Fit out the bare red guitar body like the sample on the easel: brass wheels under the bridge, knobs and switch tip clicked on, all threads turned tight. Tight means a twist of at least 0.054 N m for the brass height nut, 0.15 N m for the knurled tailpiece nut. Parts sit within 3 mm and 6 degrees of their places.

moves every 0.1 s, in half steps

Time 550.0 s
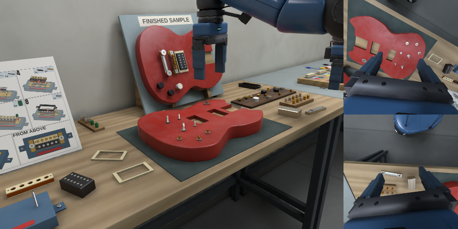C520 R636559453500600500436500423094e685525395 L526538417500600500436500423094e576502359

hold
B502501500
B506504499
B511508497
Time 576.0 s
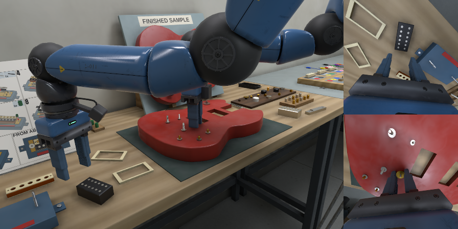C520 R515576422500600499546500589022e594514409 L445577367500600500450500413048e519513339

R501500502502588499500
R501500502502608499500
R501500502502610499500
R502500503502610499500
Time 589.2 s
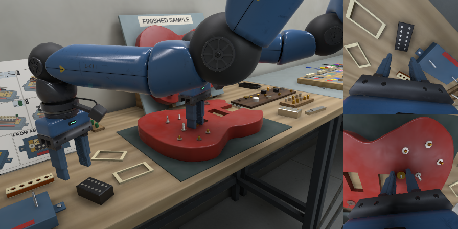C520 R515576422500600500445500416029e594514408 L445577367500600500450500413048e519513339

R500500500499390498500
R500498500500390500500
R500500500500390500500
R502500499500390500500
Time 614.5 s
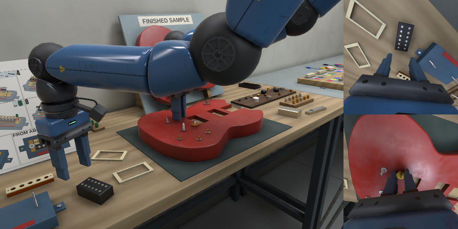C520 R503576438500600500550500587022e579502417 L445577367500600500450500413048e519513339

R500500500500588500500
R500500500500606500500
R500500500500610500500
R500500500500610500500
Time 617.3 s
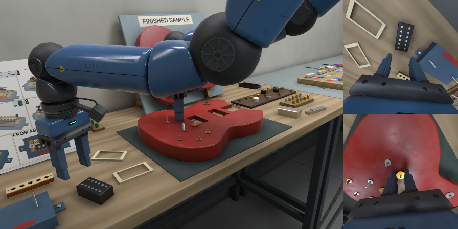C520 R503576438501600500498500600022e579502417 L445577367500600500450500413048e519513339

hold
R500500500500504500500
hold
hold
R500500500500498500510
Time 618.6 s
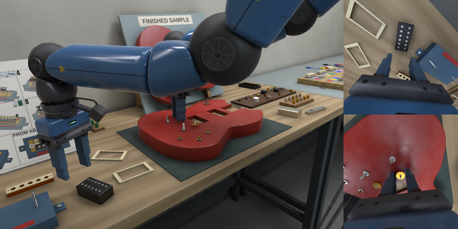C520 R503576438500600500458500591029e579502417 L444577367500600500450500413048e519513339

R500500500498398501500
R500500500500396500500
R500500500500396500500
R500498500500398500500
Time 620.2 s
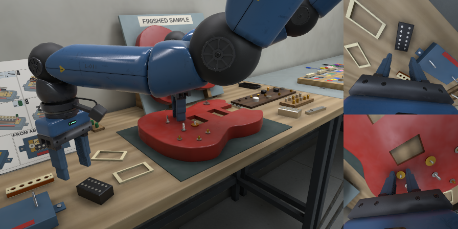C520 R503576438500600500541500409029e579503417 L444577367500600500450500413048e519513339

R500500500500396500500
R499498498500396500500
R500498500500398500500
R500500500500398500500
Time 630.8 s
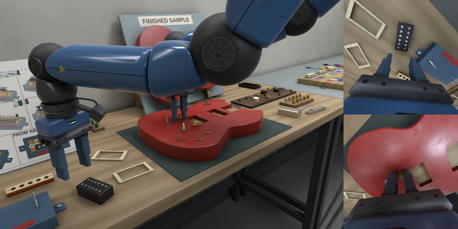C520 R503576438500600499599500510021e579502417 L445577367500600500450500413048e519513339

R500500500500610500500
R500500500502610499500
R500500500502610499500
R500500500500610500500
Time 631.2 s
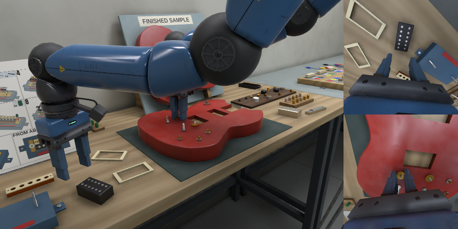C520 R503576438500600500581500441021e579502417 L445577367500600500450500413048e519513339

R500500500500610500500
R500500500500610500500
R500500500500610500500
R500500500500610500500
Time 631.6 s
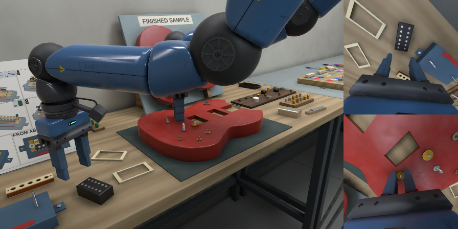C520 R503576438500600500511500401021e579503417 L445577367500600500450500413048e519513339

R500500500500610500500
R500500500500610500500
R500500500502612499500
R500500500502610499500
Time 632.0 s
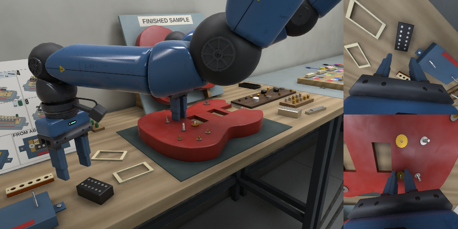C520 R503577438500600500426500433021e579503417 L445577367500600500450500413048e519513339

R500500500500610500500
R500500500500610500500
R500500500500610500500
R500500500500610500500
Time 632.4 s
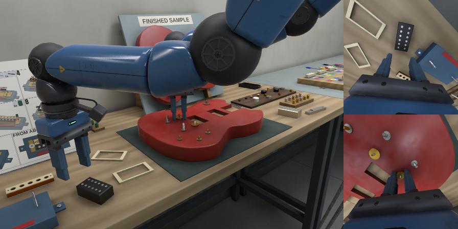C520 R503577438500600500401500510021e579502417 L445577367500600500450500413048e519513339

R500500500500610500500
R500500500500610500500
R500500500500610500500
R500500500500610500500
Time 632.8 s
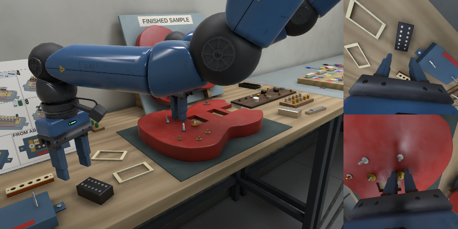C520 R503577438500600500441500581021e579502417 L445577367500600500450500413048e519513339

R500500500500610500500
R500500500500604500500
R500500500500564500500
R500500500500522500500
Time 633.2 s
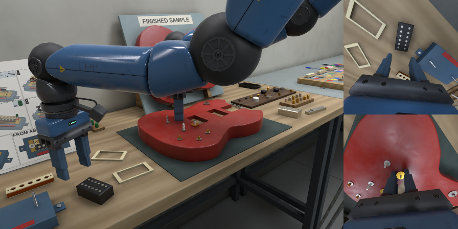C520 R503577438500600500504500600021e579503417 L445577367500600500450500413048e519513339

hold
hold
R500500500500500500510
R500500500500500500508
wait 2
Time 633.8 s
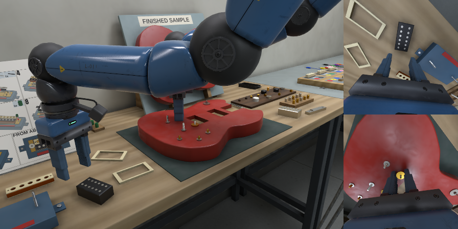C520 R503577438500600500508500600022e579503417 L445577367500600500450500413048e519513339

hold
hold
R500498500500476500500
R502498499500432500500
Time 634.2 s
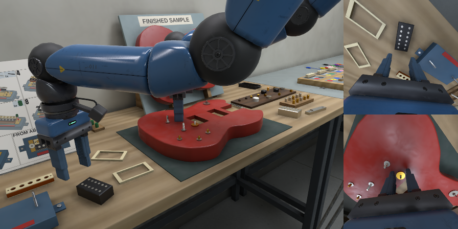C520 R503577438500600500500500600029e579502417 L444577367500600500450500413048e519513339

R502500499500402500500
R500500500500394500500
R500500500500392500500
R500500500500392500500
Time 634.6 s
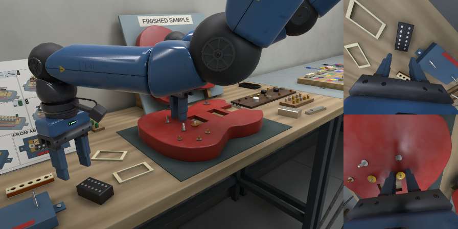C520 R503577438500600500430500572029e579502417 L445577367500600500450500413048e519513339

R500500500500394500500
R500498500500392500500
R502498499500392500500
R502500499500392500500
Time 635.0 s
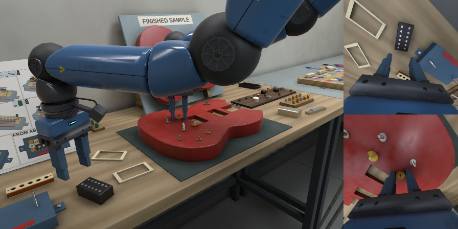C520 R503577438500600500400500498029e579502417 L444577367500600500450500413048e519513339

R500500500500392500500
R500500500500394500500
R500498500500394500500
R500500500500392500500
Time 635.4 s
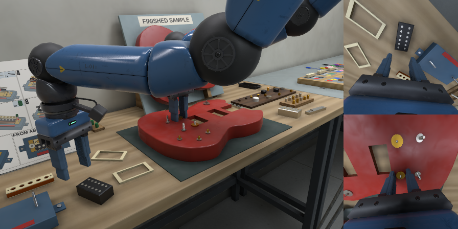C520 R503577438500600500426500433029e579503417 L445577367500600500450500413048e519513339

R500500500500392500500
R501498502500392500500
R503498501500392500500
R502500499500392500500
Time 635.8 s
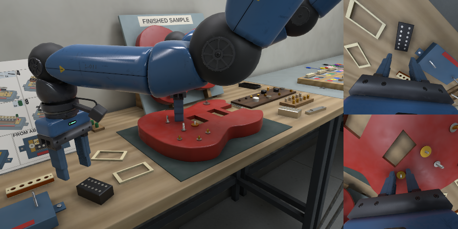C520 R503577438500600500508500400029e579503417 L444577367500600500450500413048e519513339

R500500500500392500500
R500498500500394500500
R500498500500394500500
R500500500500392500500
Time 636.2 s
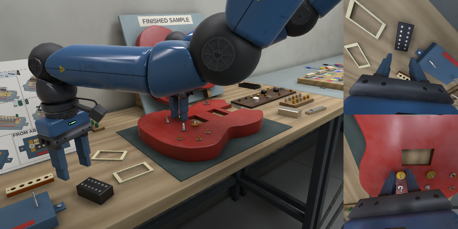C520 R503577438500600500578500438029e579503417 L444577367500600500450500413048e519513339

R500500500500392500500
R500500500500392500500
R502500499500392500500
R502500499500392500500
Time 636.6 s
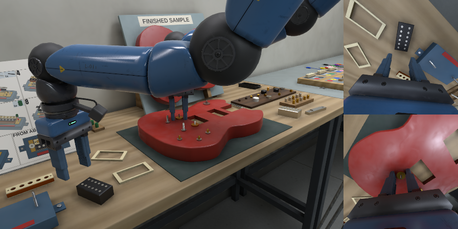C520 R503577438500600500599500515029e579502417 L444577367500600500450500413048e519513339

R500500500500418500500
R500498500500460500500
hold
hold
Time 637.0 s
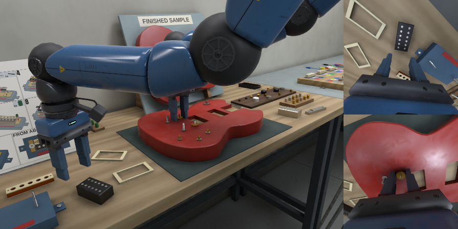C520 R503577438500600500586500551029e579502417 L444577367500600500450500413048e519513339

R500500500500502500485
hold
hold
hold
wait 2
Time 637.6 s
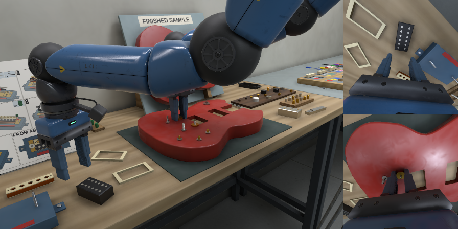C520 R503577438500600500587500550022e579502417 L445577367500600500450500413048e519513339

R502500499500522500500
R502500499500564500500
R500500500500592500500
R500500500500600500500
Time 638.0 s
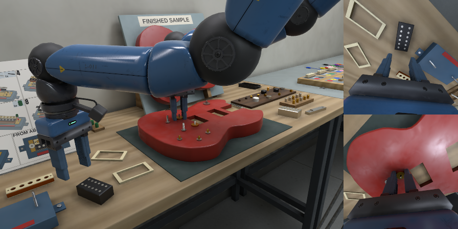C520 R503577438500600500599500511022e579502417 L444577367500600500450500413048e519513339

R500500500500602500500
R500500500500604500500
R500500500500602500500
R500500500500602500500
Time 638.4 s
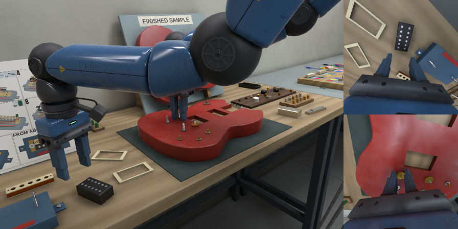C520 R503577438500600500579500438022e579502417 L445577367500600500450500413048e519513339

R500500500500602500500
R500500500502602499500
R500500500502602499500
R500500500500602500500
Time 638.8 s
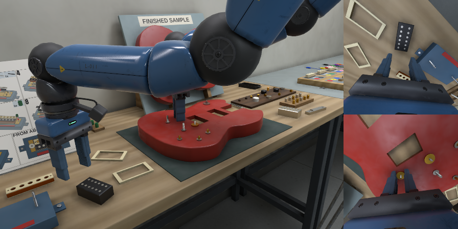C520 R504577438500600500513500401022e579502417 L445577367500600500450500413048e519513339

R498500501500602500500
R498500501500604500500
R500500500501604502500
R500500500500602500500
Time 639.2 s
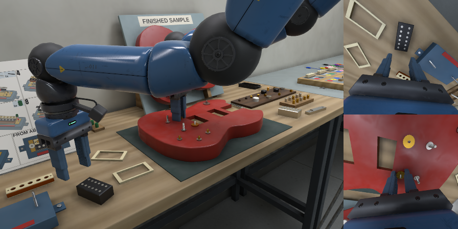C520 R503577438500600500440500420023e579503417 L444577367500600500450500413048e519513339

R502500499500580500500
R500498500500540500500
hold
hold
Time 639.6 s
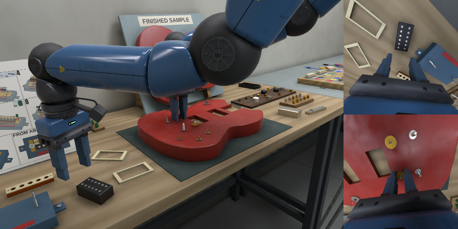C520 R503577438500600500415500447021e579502417 L444577367500600500450500413048e519513339

R500498500500500500504
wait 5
R500498500502524499500
R500498500502542499500
R502500499500532500500
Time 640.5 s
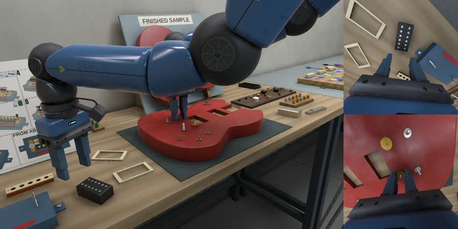C520 R503577438500600501408501461022e579502417 L444577367500600500450500413048e519513339

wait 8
R502500499500500500510
R502500499500500500508
hold
hold
hold
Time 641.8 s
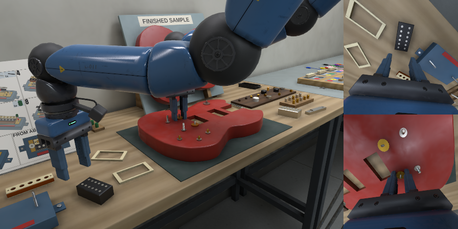C520 R503577438500600500406500465022e579502417 L444577367500600500450500413048e519513339

hold
hold
hold
hold
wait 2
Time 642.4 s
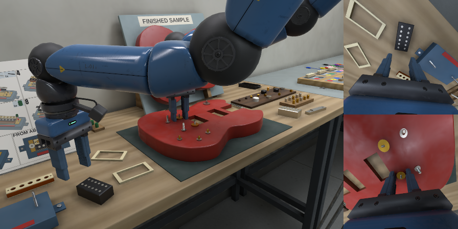C520 R503577438500600500406500465030e579503417 L444577367500600500450500413048e519513339

hold
R501498502
hold
R500498500
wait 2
R500486500
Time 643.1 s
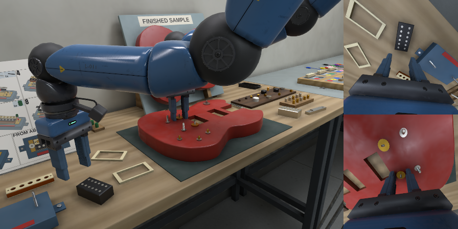C520 R503576438500600500406500465030e579502417 L444577367500600500450500413048e519513339

R500472500500502500500
R506462501500508500500
R515460505500516500500
R537470509500522500500
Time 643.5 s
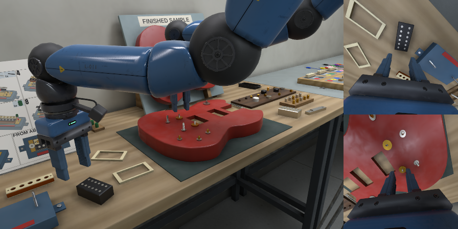C520 R506568439500600500404500473030e582505417 L444577367500600500450500413048e519513339

R560486516500524500500
R584496522500526500500
R599500526500528500500
R606502526500528500500
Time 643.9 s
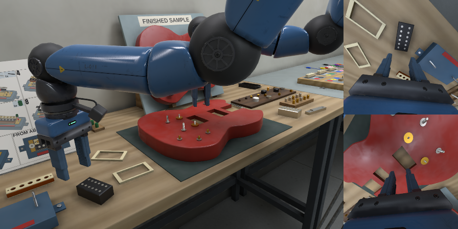C520 R525567444499600500400499493030e597515416 L444577367500600500450500413048e519513339

R606500526499528498500
R606500526499528498500
R604502528501526497500
R607502528502526499500
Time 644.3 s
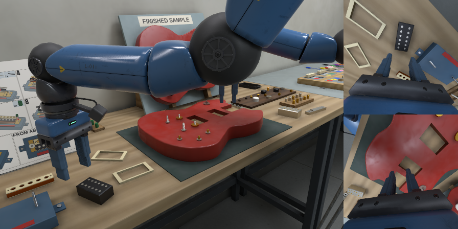C520 R545567449500600500401500512030e615522412 L445577367500600500450500413048e519513339

R605500529500528500500
R606500526499528498500
R606500526501526497500
R604502528502526499500
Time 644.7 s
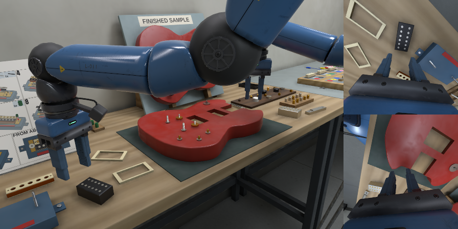C520 R571567456500600500406500534030e630525407 L445577367500600500450500413048e519513339

R602502529500528500500
R604500528499528498500
R604500528501528497500
R605500529502526499500
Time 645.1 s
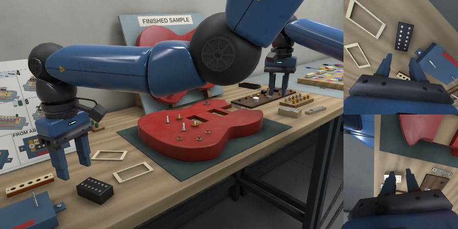C520 R594567462500600500415500553030e639525399 L445577367500600500450500413048e519513339

R605500529502526499500
R605502529501528497500
R605502529501528497500
R604502528502526499500
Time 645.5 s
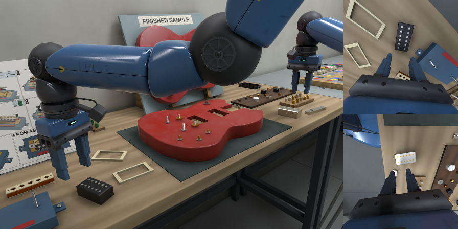C520 R617567468500600500428500570030e640525393 L445577367500600500450500413048e519513339

R600508528502526499500
R586532525499528498500
R565552519499528498500
R537550512501524497500
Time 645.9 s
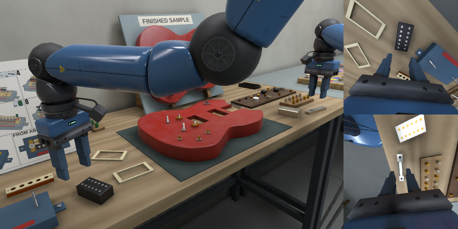C520 R634575472499600499444500583030e638525393 L445577367500600500450500413048e519513339

R513538506501520497500
R504522502502514499500
R501510502502508499500
R500504500
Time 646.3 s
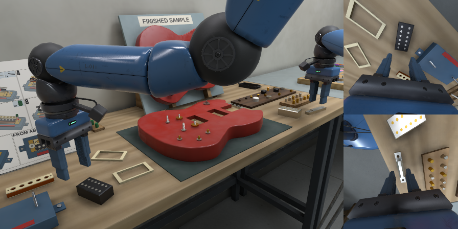C520 R635579472500600500452500588030e637525393 L444577367500600500450500413048e519513339

hold
hold
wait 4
R500518500
R500536500
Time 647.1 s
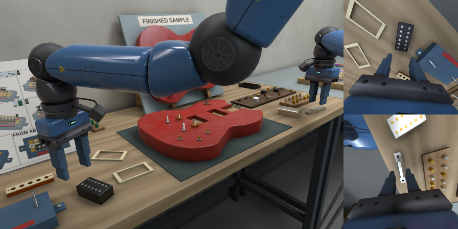C520 R635581472501600500452500588030e637525392 L445577367500600500450500413048e519513339

R500538500
R500530500
R500518500
R500508500
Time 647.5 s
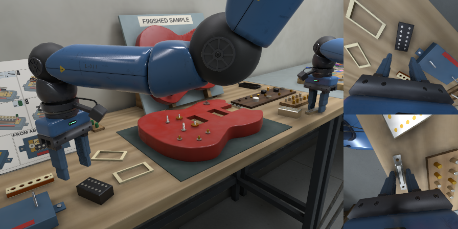C520 R634588472501600500452500588030e637525393 L445577367500600500450500413048e519513339

hold
R500500500
R500500500500500500482
hold
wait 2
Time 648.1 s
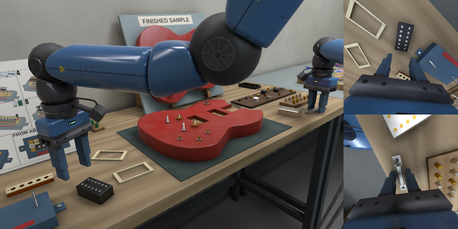C520 R634588472501600500452500588029e637525393 L445577367500600500450500413048e519513339

hold
hold
hold
hold
R500486500500498500500
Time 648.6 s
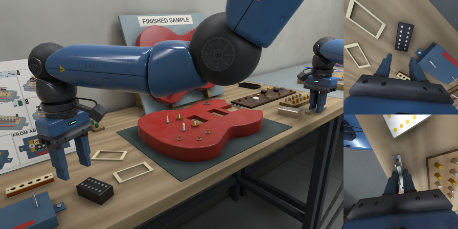C520 R634588472501600500452500588018e637525393 L445577367500600500450500413048e519513339

R500468500500494500500
R497446499500484500500
R491430497500474500500
R468424488500470500500
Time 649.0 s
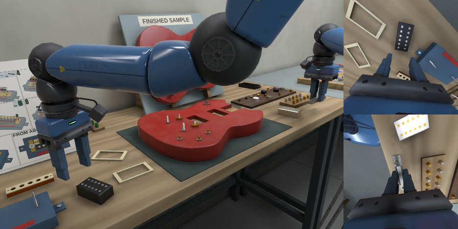C520 R633577472501600500442500582018e638525392 L445577367500600500450500413048e519513339

R443428478498468501500
R421454470498468501500
R406480466500468500500
R399494463500468500500
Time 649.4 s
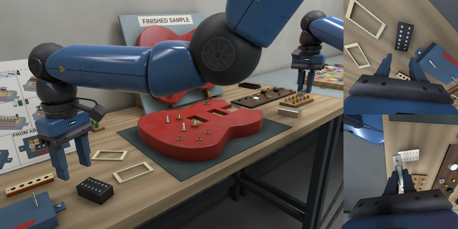C520 R614566465501600501422501563018e640525391 L445577367500600500450500413048e519513339

R397498462498470501500
R398500464499470503500
R398502464499468503500
R397502462498468501500
